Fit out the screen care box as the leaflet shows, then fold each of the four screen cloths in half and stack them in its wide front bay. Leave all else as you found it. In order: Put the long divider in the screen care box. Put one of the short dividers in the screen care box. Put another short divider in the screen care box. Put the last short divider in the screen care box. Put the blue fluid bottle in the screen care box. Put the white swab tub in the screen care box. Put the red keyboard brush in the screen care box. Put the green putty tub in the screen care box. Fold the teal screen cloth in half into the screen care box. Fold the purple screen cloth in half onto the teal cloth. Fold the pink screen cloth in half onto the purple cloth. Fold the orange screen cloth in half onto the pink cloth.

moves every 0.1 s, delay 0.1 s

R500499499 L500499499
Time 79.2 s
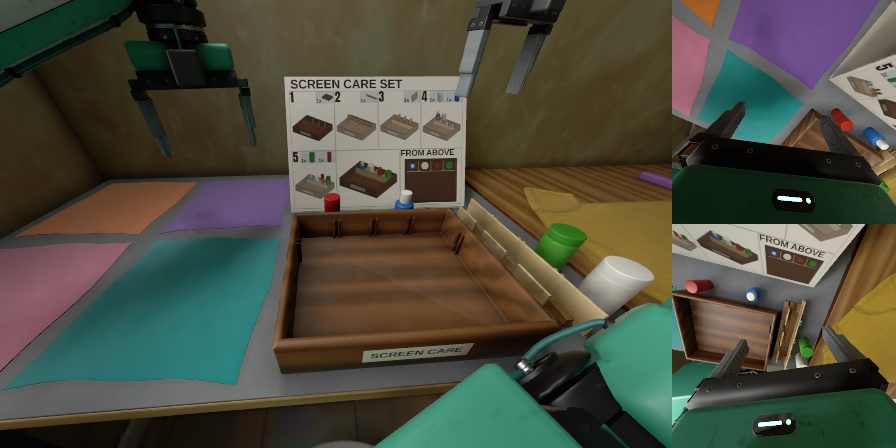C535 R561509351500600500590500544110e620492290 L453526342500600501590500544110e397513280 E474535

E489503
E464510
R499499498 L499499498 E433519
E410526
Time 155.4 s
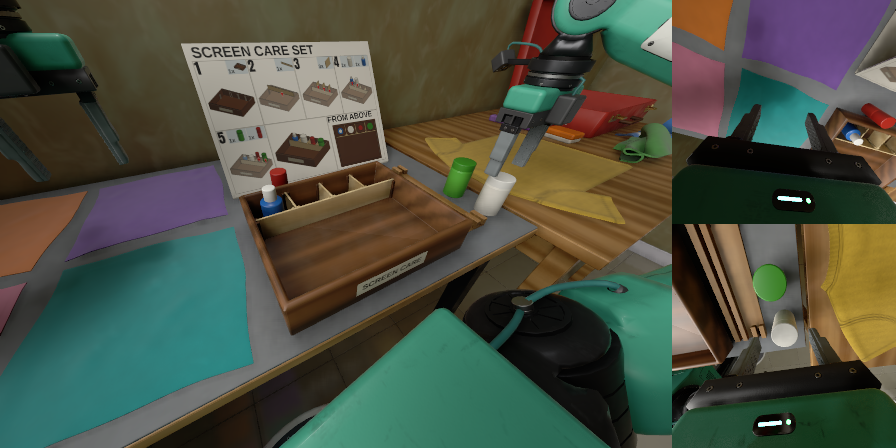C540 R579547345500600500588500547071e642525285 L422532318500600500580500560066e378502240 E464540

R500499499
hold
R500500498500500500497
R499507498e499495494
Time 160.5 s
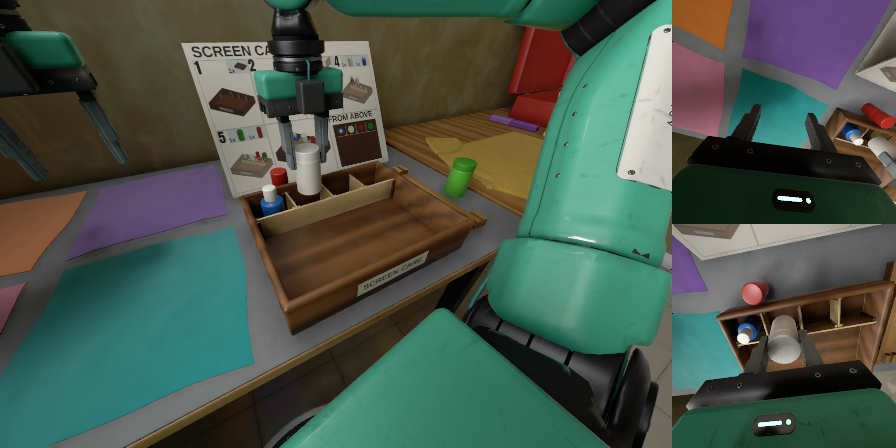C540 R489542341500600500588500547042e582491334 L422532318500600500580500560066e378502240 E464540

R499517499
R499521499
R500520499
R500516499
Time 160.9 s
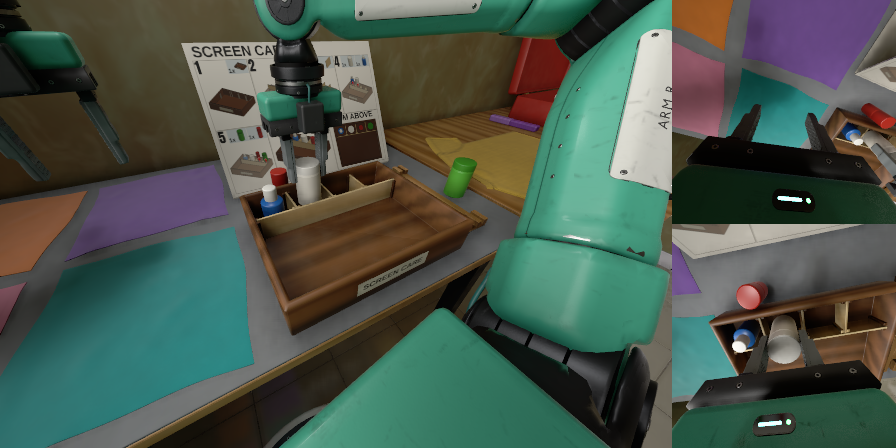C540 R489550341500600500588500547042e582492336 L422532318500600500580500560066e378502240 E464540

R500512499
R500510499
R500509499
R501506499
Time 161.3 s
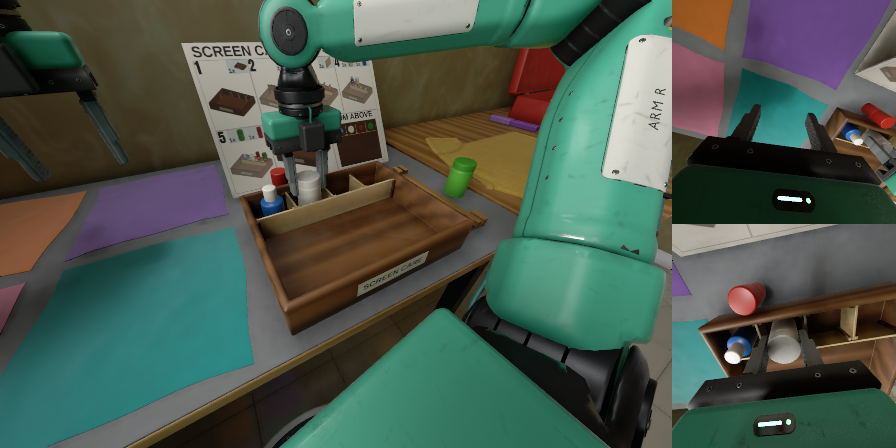C540 R489555341500600500588500547042e581493337 L422532318500600500580500560066e378502240 E464540

hold
hold
R500502499500500500516
hold
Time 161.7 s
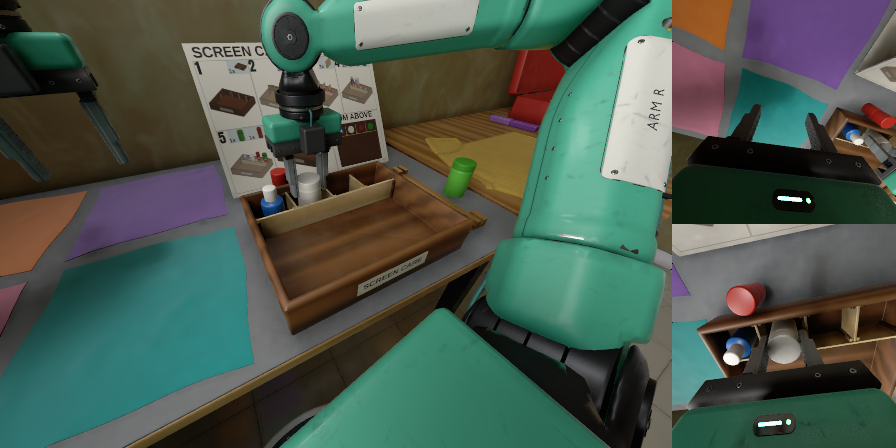C540 R489555341500600500588500547043e582494337 L422532318500600500580500560066e378502240 E464540

hold
R500496499
R501479499
R501465499e499494495
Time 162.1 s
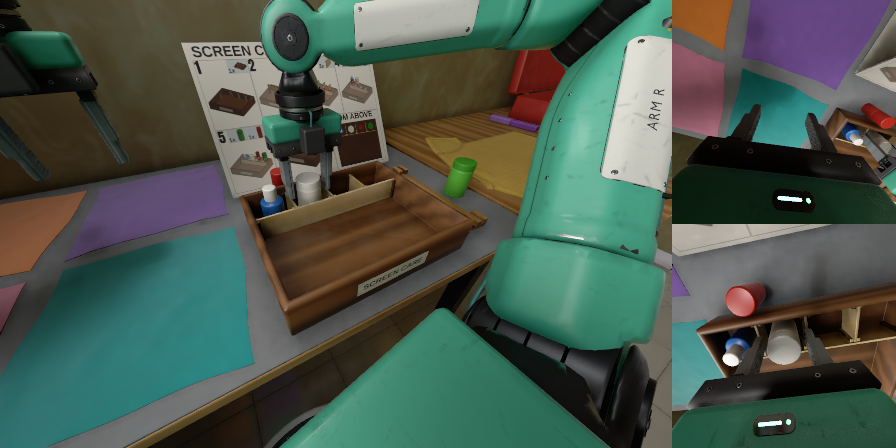C540 R489552341500600500588500547058e582493336 L422532318500600500580500560066e378501240 E464540

R500473499
hold
hold
hold
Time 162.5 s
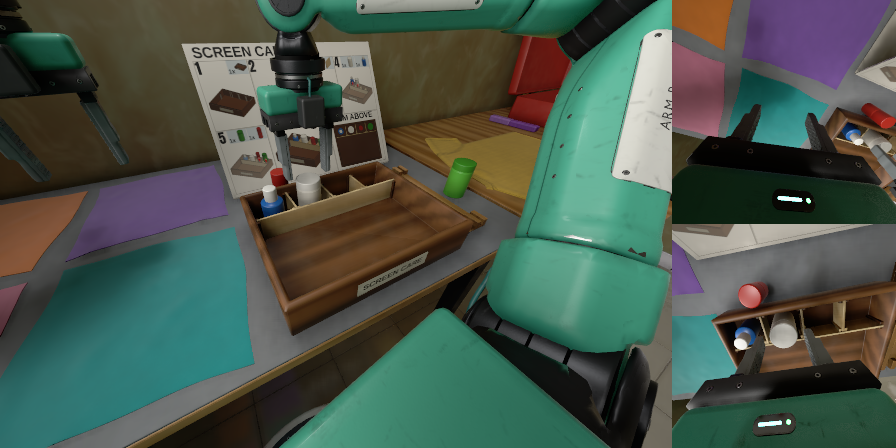C540 R489546341500600500588500547058e582492336 L422532318500600500580500560066e378502240 E464540

R500499498
hold
hold
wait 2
R489499505500500500497e487506511
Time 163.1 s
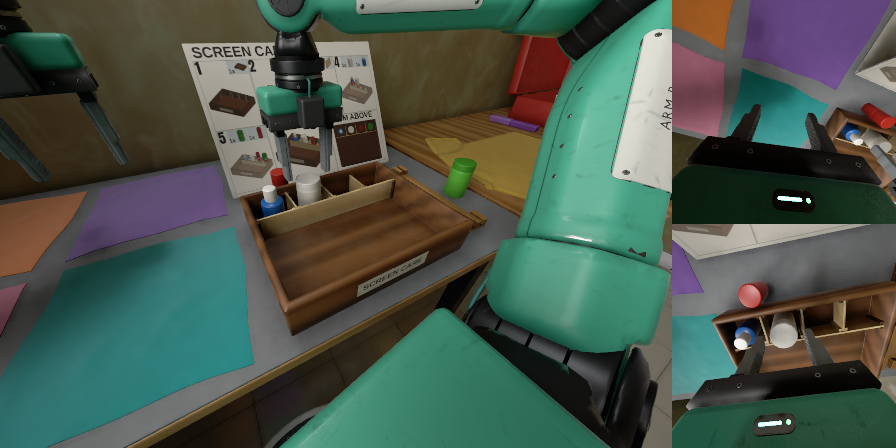C540 R489546341500600500588500547058e582492336 L422532318500600500580500560066e378502240 E464540

R478498511500501500494e476506516
R474498514e472505515
R476498513500500500497e474508516
R477501512e475508514
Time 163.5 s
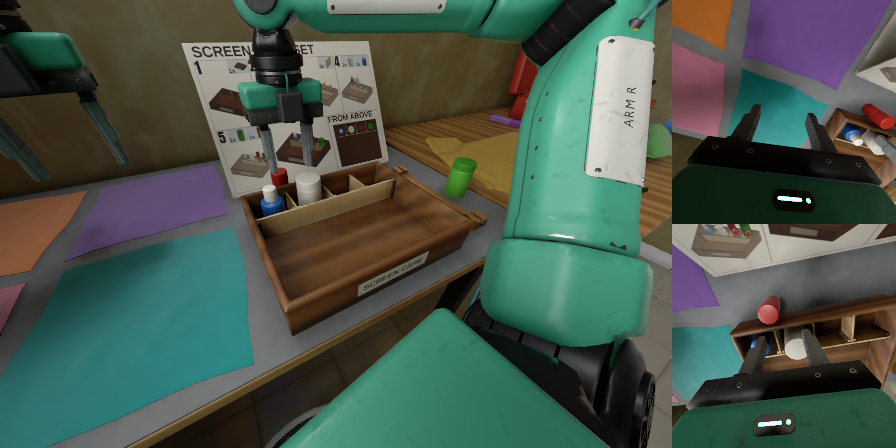C540 R479545346500600500589500546049e572495342 L422532318500600500580500560066e378502240 E464540

R480504511e478503509
R488503506
hold
hold
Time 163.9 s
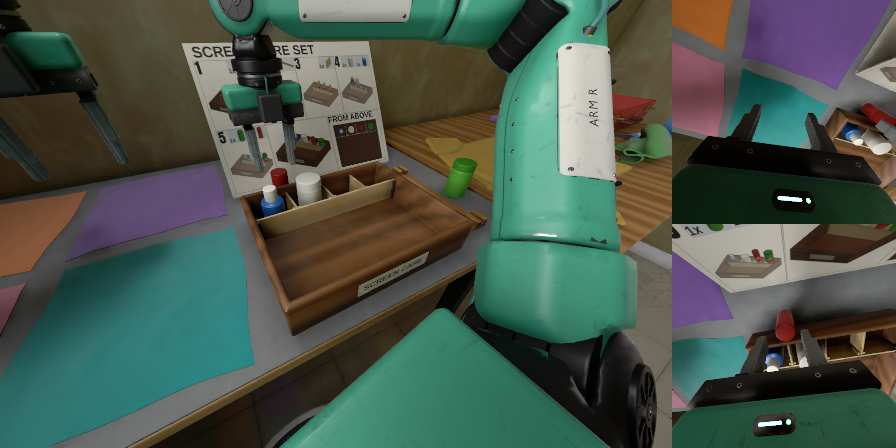C540 R474547350500600500589500546049e566495344 L422532318500600500580500560066e378502240 E464540

hold
hold
hold
R501509500
R501519501e499513511
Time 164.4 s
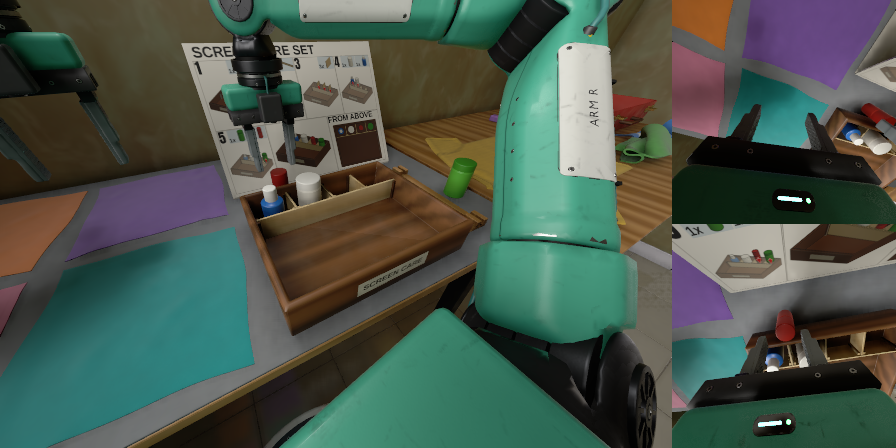C540 R474548350500600500589500546049e567496345 L422532318500600500580500560066e378502240 E464540

R501523501e499520516
R501521501e499517513
R501512500
R500503499
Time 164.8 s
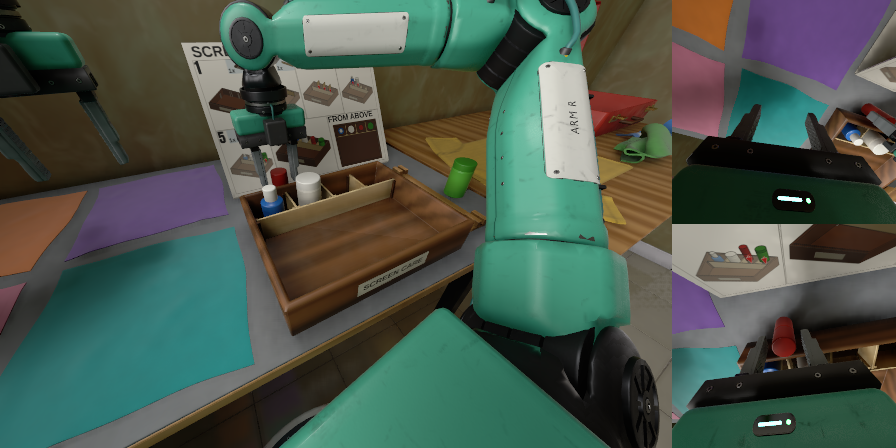C541 R474557351500600500589500546049e567502349 L422532318500600500580500560066e378501240 E464540

hold
R500499499500500500492
hold
hold
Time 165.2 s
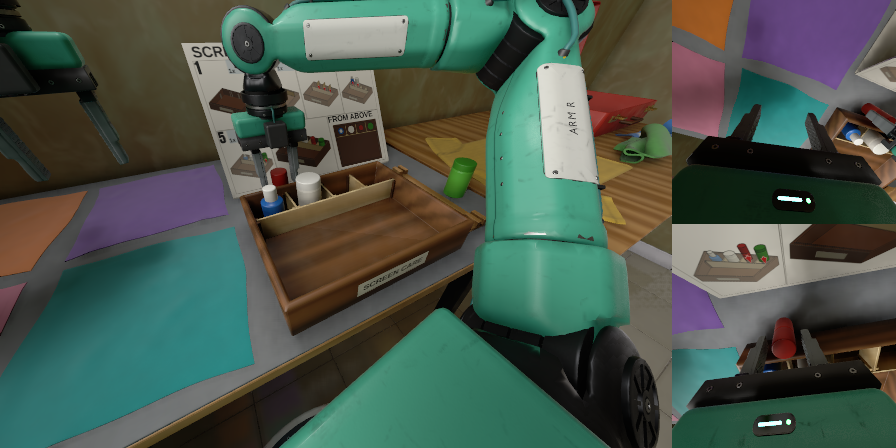C540 R474557351500600500589500546041e567502349 L422532318500600500580500560066e378501240 E464540

R500499499500500500492
hold
R500499499500500500492
hold
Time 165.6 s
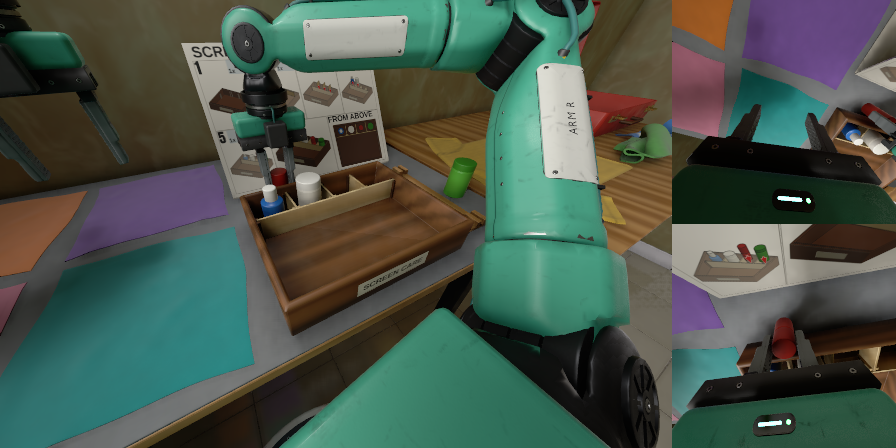C540 R474557351500600500589500546031e567502349 L422532318500600500580500560066e378502240 E464540

hold
hold
R501499499500500500492
hold
R500499499
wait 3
R500485499
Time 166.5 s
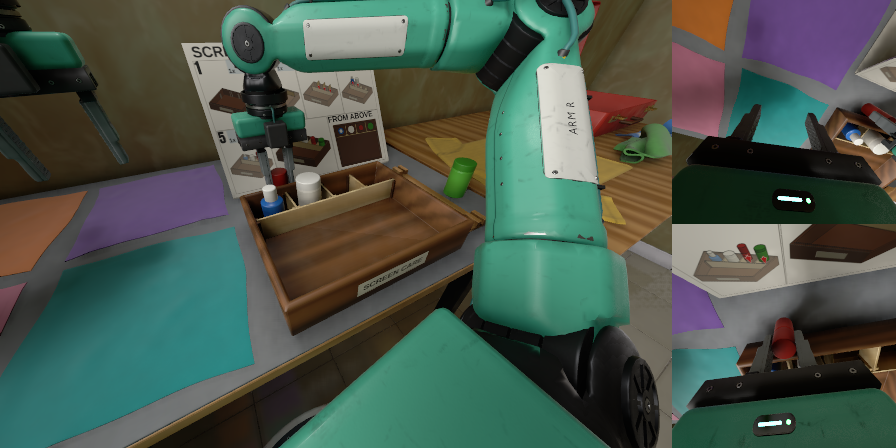C540 R474557351500600500589500546031e567502349 L422532318500600500580500560066e378502240 E464540

R500471500
R501458500
R506455500e501490492
R522469504e516499496
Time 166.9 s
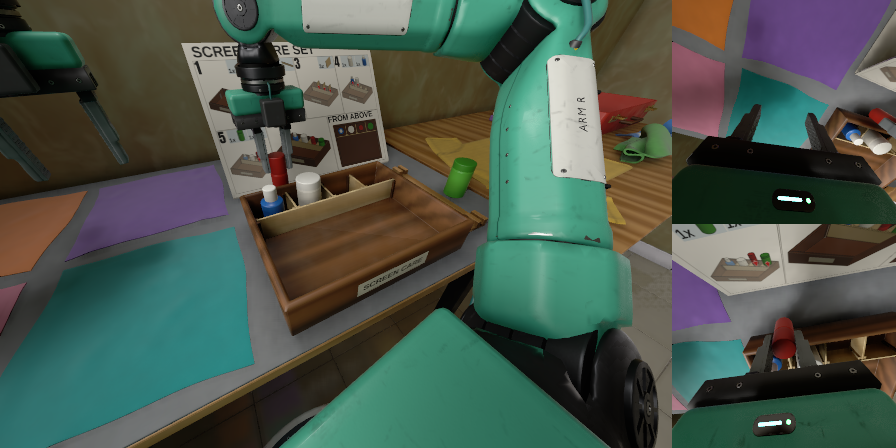C540 R474543351500600500589500546031e567497346 L422532318500600500580500560066e378501240 E464540

R539487510e533509498
R548495512e540515498
R548496508e540517497
R544499494e537516495
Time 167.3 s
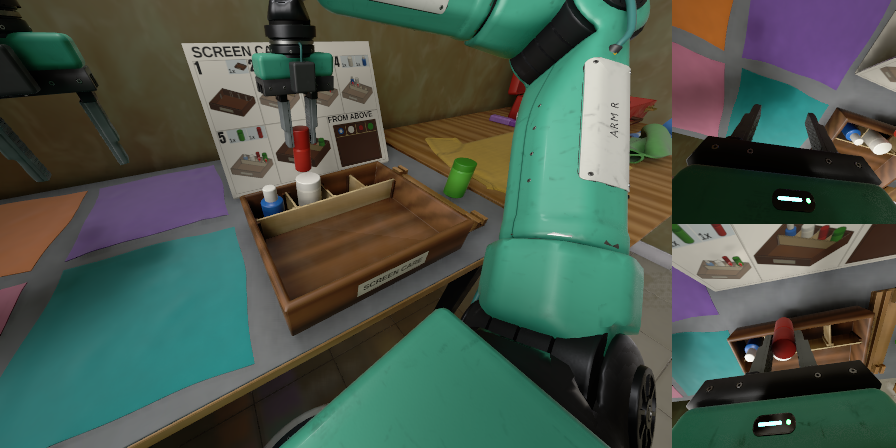C540 R491537355499600500589501546031e584503344 L422532318500600500580500560066e378501240 E464540

R539503481501500499500e534515494
R524509482
R511513489
R503510495
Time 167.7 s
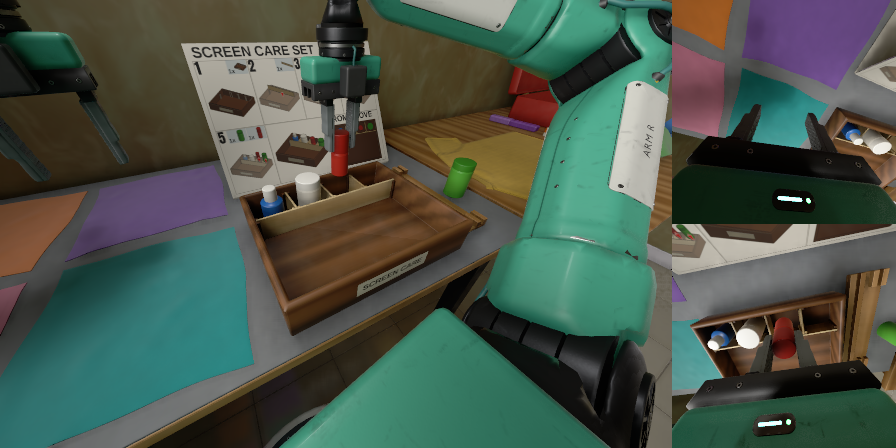C540 R504539350499600501589500546031e594507342 L422532318500600500580500560066e378502240 E464540

R500503498
hold
hold
R500507499
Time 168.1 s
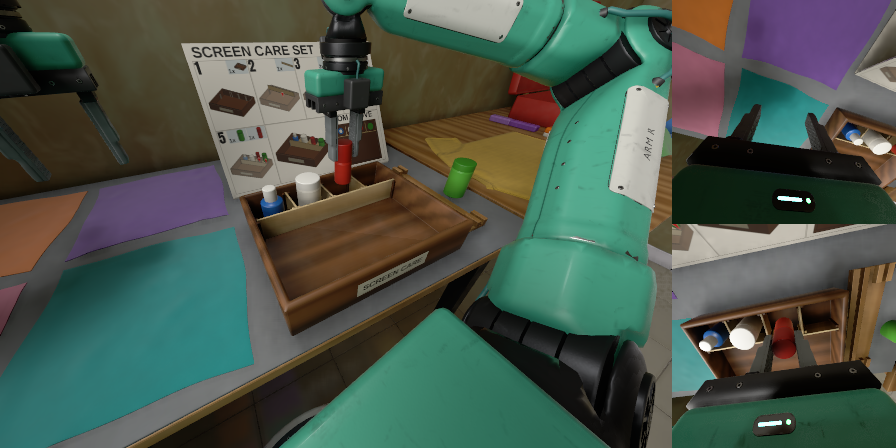C540 R505542349500600500589500546031e595508342 L422532318500600500580500560066e378502240 E464540

R500515499
R500518499
R500516498
R499514498
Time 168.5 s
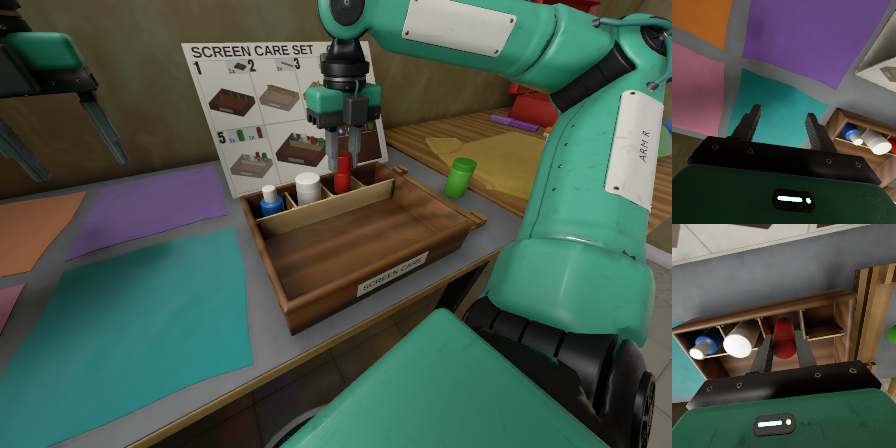C540 R505550349500600500589500546031e596511343 L422532318500600500580500560066e378502240 E464540

R500511499
R500510499
R500509498e499506504
R500505498
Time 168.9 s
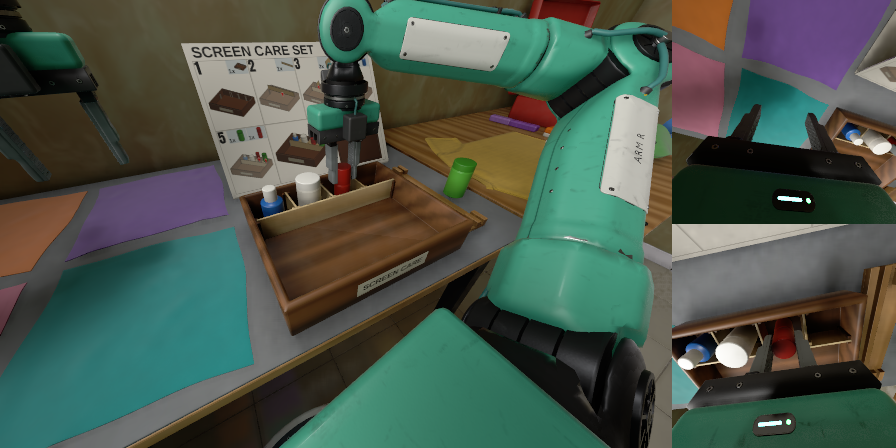C540 R505555349500600500589500546031e597513344 L422532318500600500580500560066e378502240 E464540

R500501499
hold
hold
R500500499500500500517
hold
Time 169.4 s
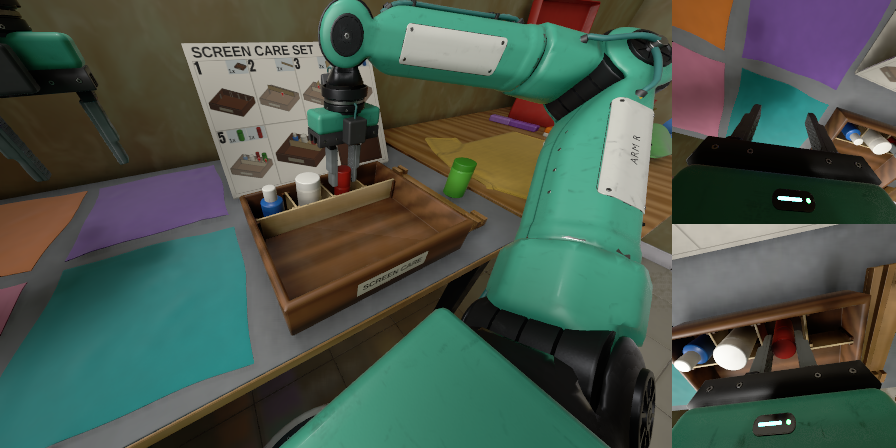C540 R505555349500600500589500546034e597513345 L422532318500600500580500560066e378502240 E464540

hold
hold
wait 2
R500488499
R500469500
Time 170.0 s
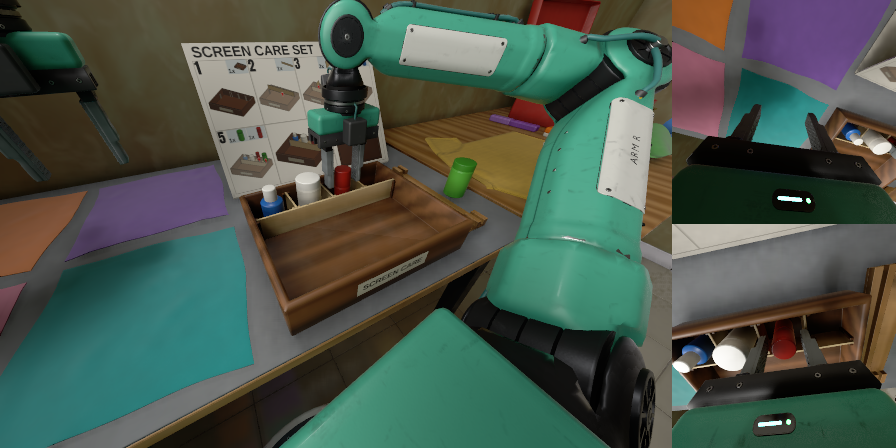C540 R505554349500600500589500546048e597513344 L422532318500600500580500560066e378502240 E464540

R500466499
R499481498
hold
hold
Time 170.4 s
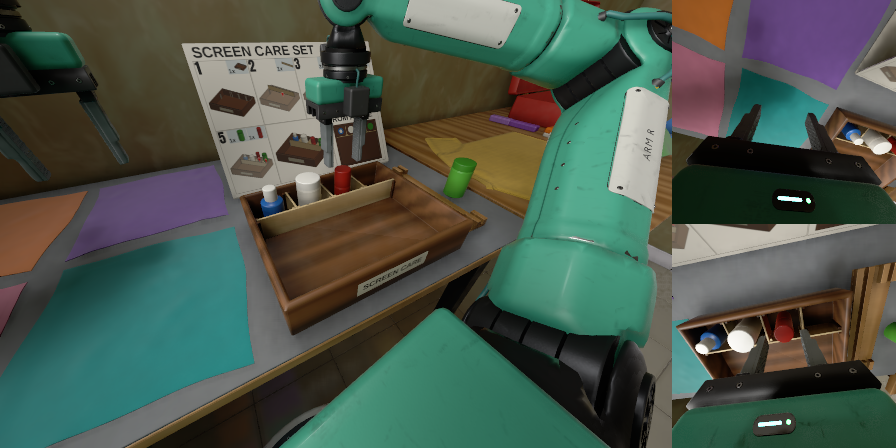C540 R505545349500600500589500546048e595509342 L422532318500600500580500560066e378502240 E464540

hold
hold
R523498504500500500503e517515499
R546498508500500500507e535530495
R556498510
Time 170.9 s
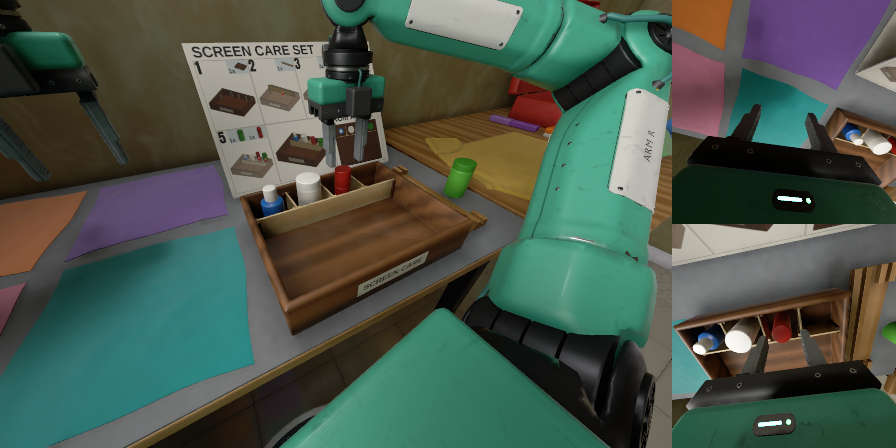C540 R512545351500600500589500546055e604515341 L422532318501600500580500560066e378502240 E464540

R555498510500500500504e537528485
R553498509500500499500e536523480
R552497509501500499504e532523480
R543497507e524522485
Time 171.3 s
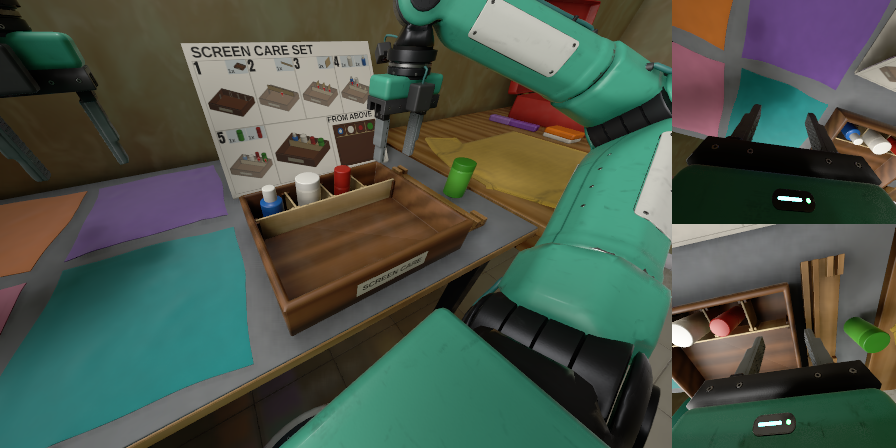C540 R535544355499600500589501546063e619528334 L422532318500600500580500560066e378502240 E464540

R533498505e518512485
R529498505500500499500e517501480
R530497505500500499503e517496476
R532497505e517495473
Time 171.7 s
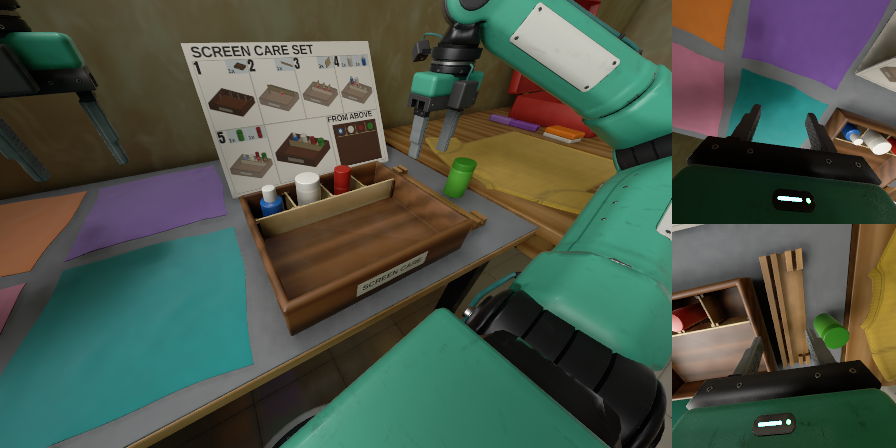C540 R550544358500600500589501546066e627531325 L422532318500600500580500560066e378502240 E464540

R534498506e516496473
R532499506e514496474
R523503504e510496480
R515507502e508496483
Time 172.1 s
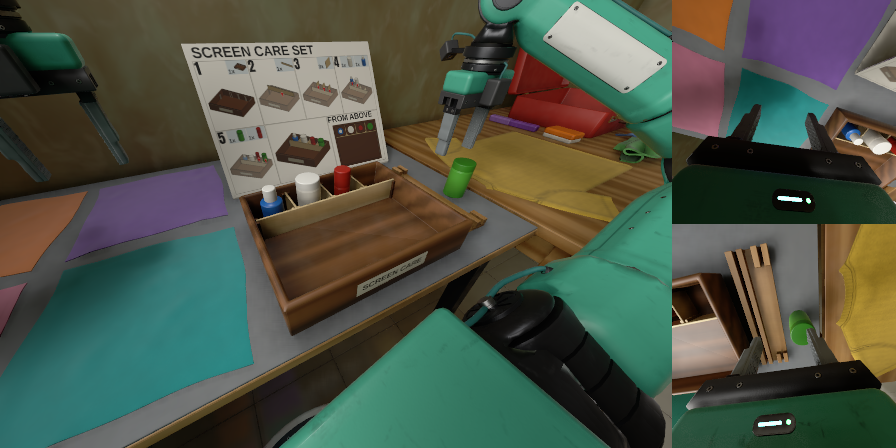C540 R563544361499600500589501546066e633530315 L422532318500600500580500560066e378502240 E464540

R512508501e506494484
R511507501e505493485
R506503500e502495492
hold
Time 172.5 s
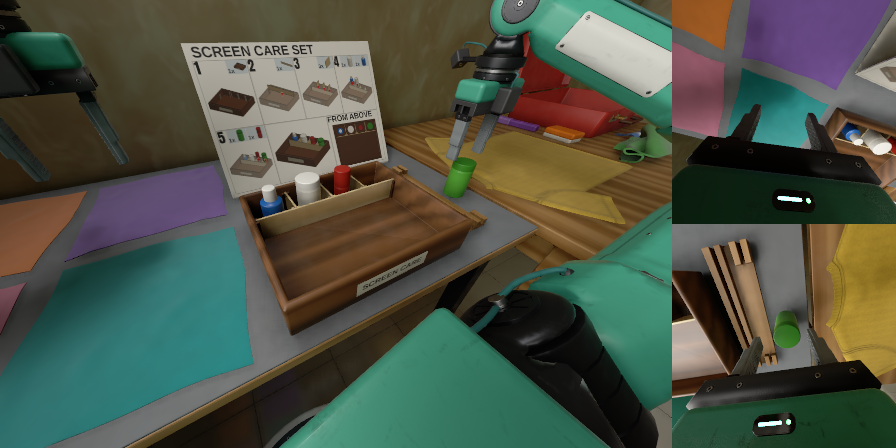C540 R568548362500600500589500546066e636529309 L422532318500600500580500560066e378502240 E464540

hold
R500499499
R500501498e501499498
R501508498e501494492
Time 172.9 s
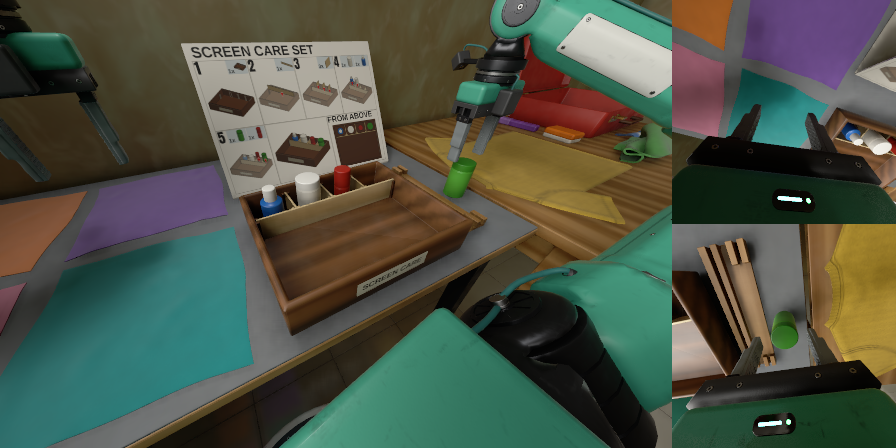C540 R568548362500600500589500546066e636528309 L422532318500600500580500560066e378502240 E464540

R501515498500500500497e501489487
R501517498e501487485
R501515498e500487487
R500508498e500492492
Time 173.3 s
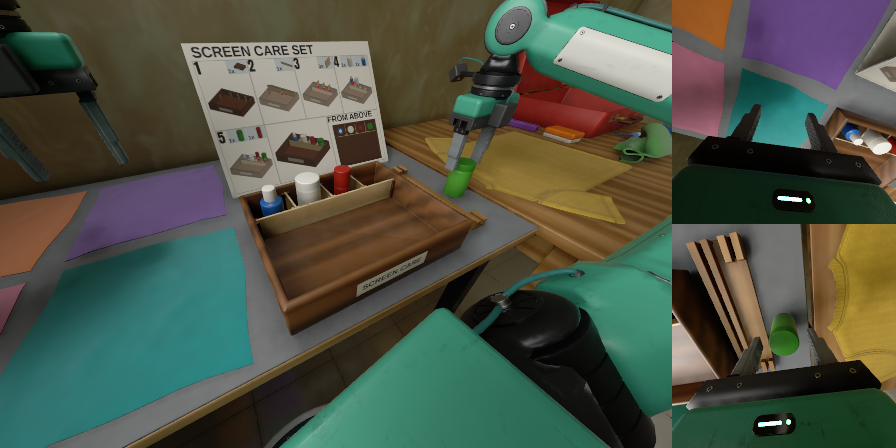C540 R569555362500600500589500546066e636523302 L422532318500600500580500560066e378502240 E464540

hold
R500499499
R500499499500500500492
hold
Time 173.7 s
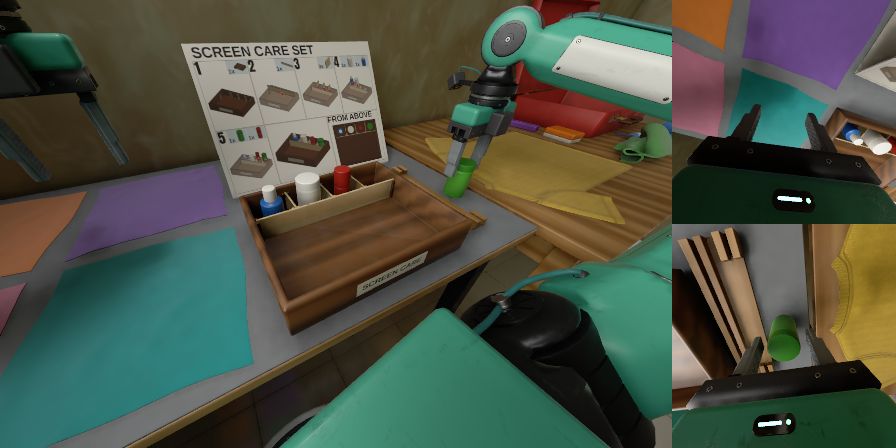C540 R569556362500600500589500546055e636522302 L422532318500600500580500560066e378502240 E464540

R500499499500500500492
hold
R500498499500500500492
hold
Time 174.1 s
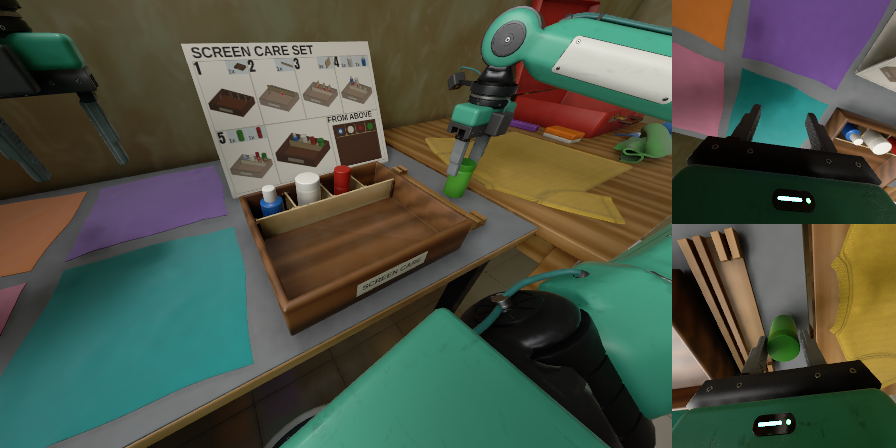C540 R569556362500600500589500546047e636522302 L422532318500600500580500560066e378502240 E464540

R500499498501500500492
hold
hold
hold
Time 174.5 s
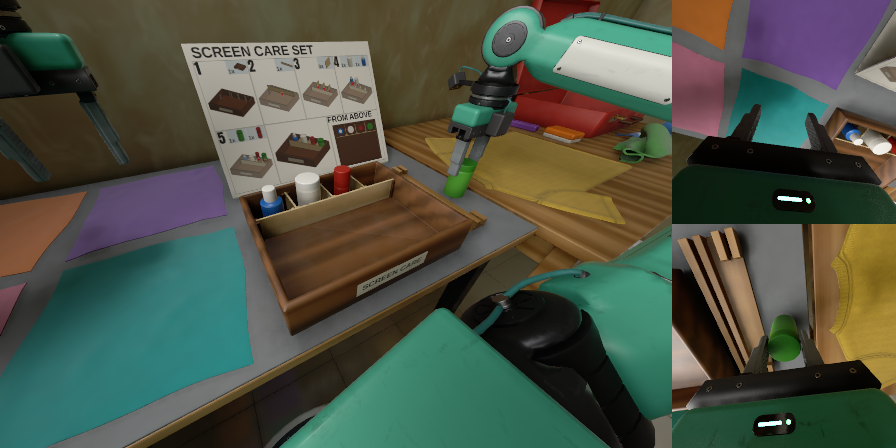C540 R569556361500600500589500546043e636523301 L422532318500600500580500560066e378502240 E464540

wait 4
R500498500
hold
hold
hold
R500487499e495487497
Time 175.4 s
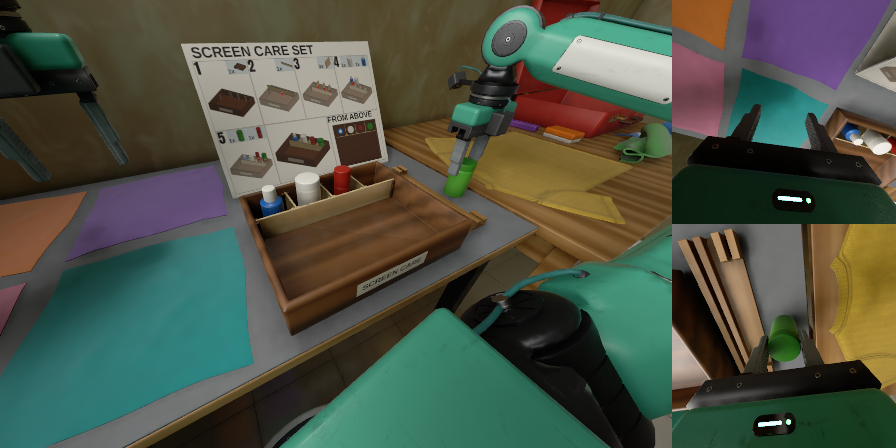C540 R569556362500600500589500546043e636523302 L422532318500600500580500560066e378502240 E464540

R499474499e489470490
R496459498e481454484
R490453498500500500500e478457489
R474466496e477467502
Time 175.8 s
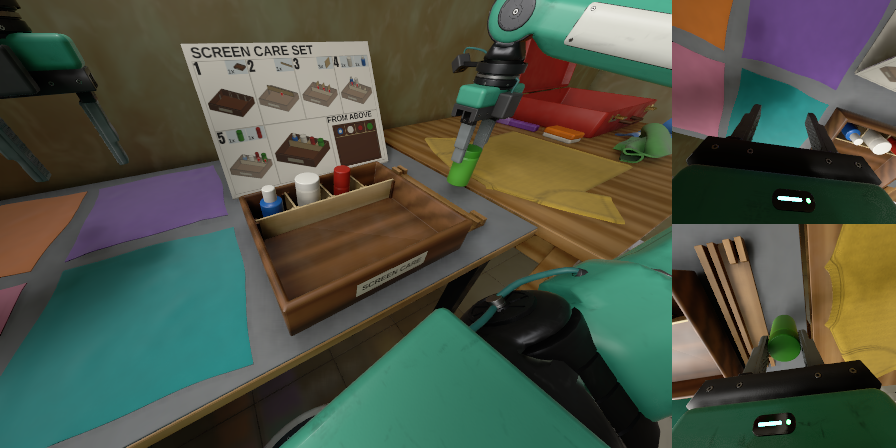C540 R568543362500600500589500546043e629507296 L422532318500600500580500560066e378502240 E464540

R459488496e476474512
R452497496e476480520
R450498494e474481521
R450498494
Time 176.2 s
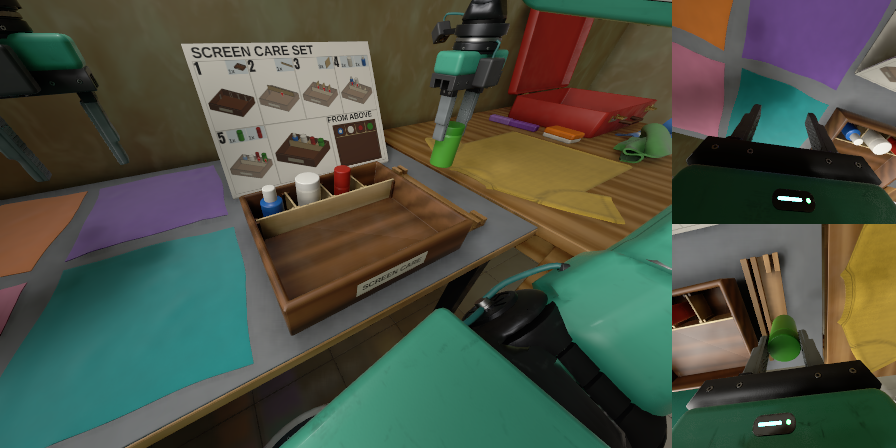C540 R550537360501600500589499546043e619496303 L422532318500600500580500560066e378502240 E464540

R450498494e470481520
R449498494e472490528
R454499495e475496530
R468502496e482500524
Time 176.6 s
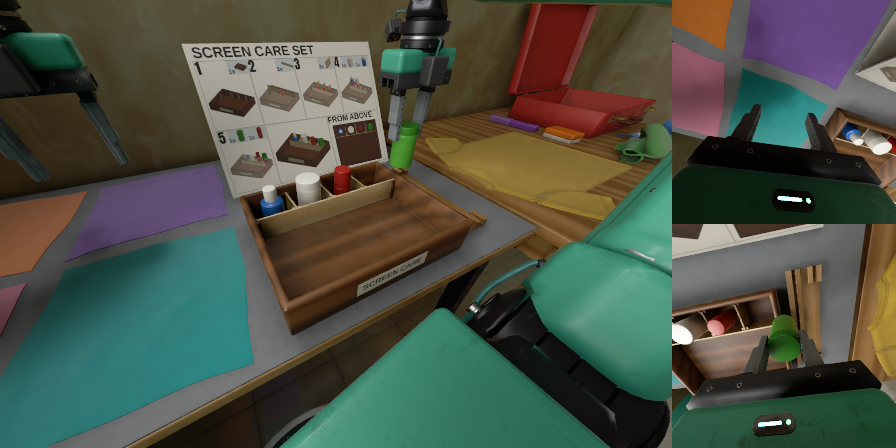C540 R529537359501600500589499546043e606490313 L422532318500600500580500560066e378502240 E464540

R483505497e492503515
R491506498e495503509
R492506498
hold
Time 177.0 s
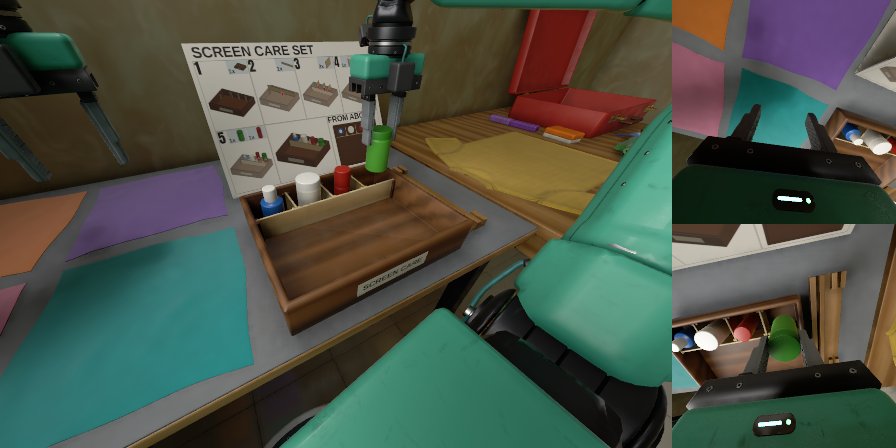C540 R521539358500600500589500546043e603490317 L422532318500600500580500560066e378502240 E464540

R498500499
R500499499
hold
R500500499
R500508499
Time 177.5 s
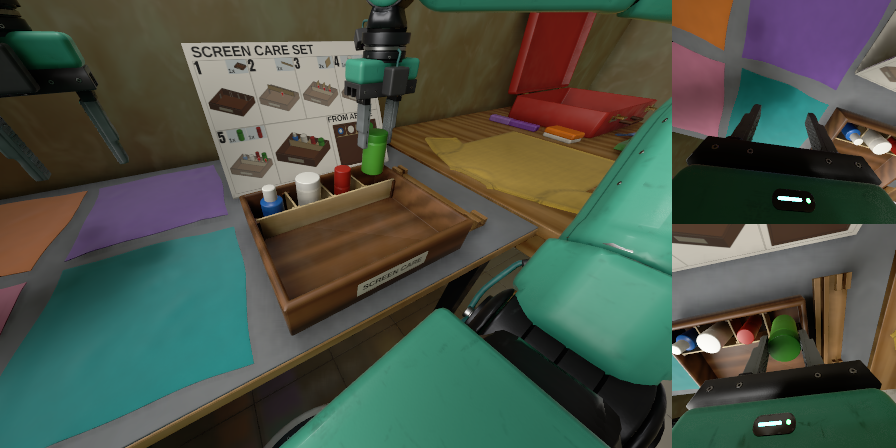C540 R520540358500600500589500546043e603490317 L422532318500600500580500560066e378502240 E464540

R500516498
R500520498
R500519499
R500516499
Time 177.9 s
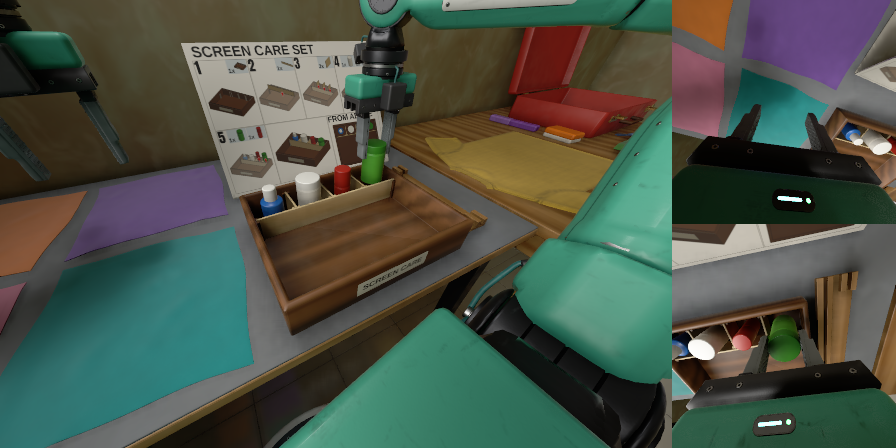C540 R520546358500600500589500546043e604492318 L422532318500600500580500560066e378502240 E464540

R500512498
R500510499
R500509499
R500505498
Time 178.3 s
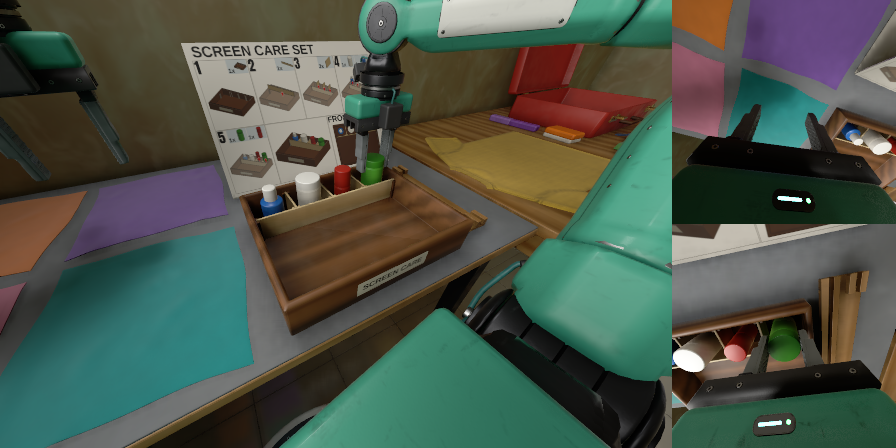C540 R520553358500600500589500546043e605494320 L422532318500600500580500560066e378502240 E464540

hold
R500500499
hold
R500500499500500500516
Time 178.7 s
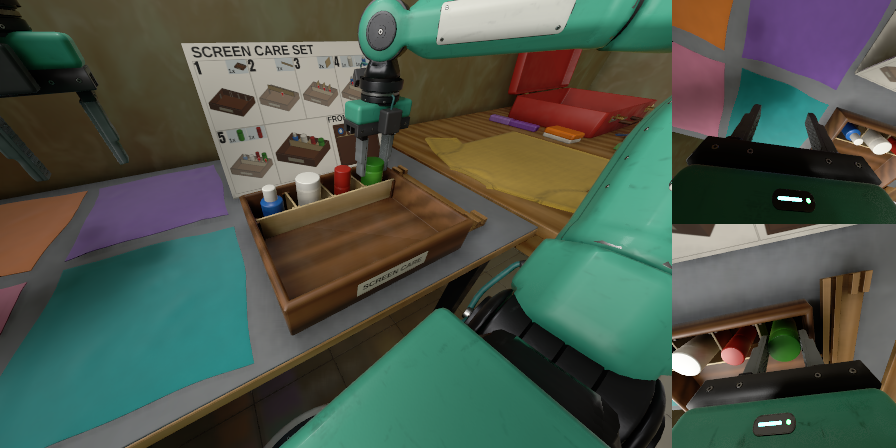C540 R520554358500600500589500546043e605494321 L422532318500600500580500560066e378502240 E464540

hold
hold
hold
R500495499500500500497
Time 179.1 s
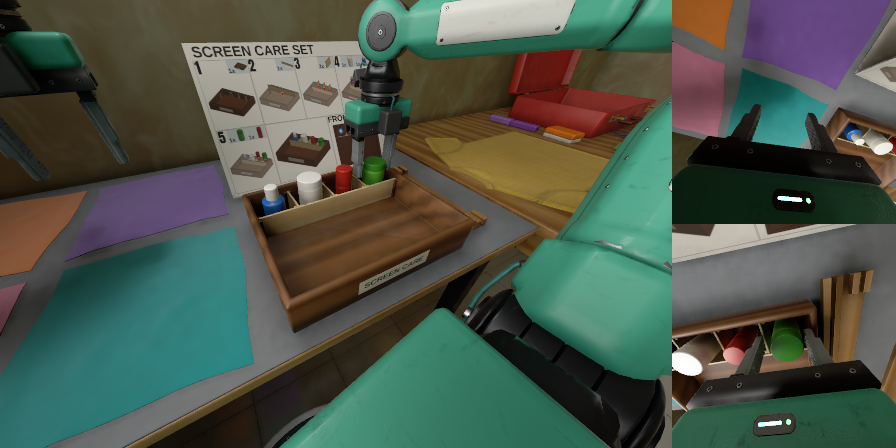C540 R520554358500600500589500546058e605494321 L422532318500600500580500560066e378502240 E464540

R500478499
R500463499
R499472498
R499490498
